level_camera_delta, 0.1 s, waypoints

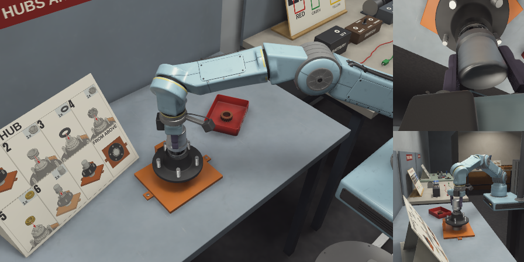R -56 724 712, 1 100 0, 4 0 100, 52. Base. Camera 1755, 0 69 72, 100 0 0

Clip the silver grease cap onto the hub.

R500518500500500501491 B500500500
